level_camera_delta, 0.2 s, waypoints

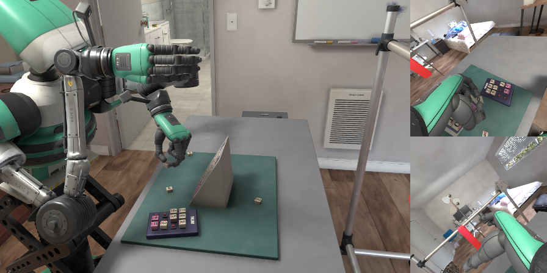R -57 135 686, 84 13 52, 54 -15 -83, 96, tips 15 -12 123, 21 106 124, 4 106 125, -13 107 122, -28 104 102. L -113 432 735, -16 97 -18, -78 -2 62, 5, tips 17 -32 107, 19 -60 109, 6 -44 65, -10 -42 57, -21 -41 52. Camera 575, -2 43 90, 100 4 0

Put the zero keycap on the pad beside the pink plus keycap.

R500500500 L484504468500480499495t500496498i500505498m500500500r500500500l501500500
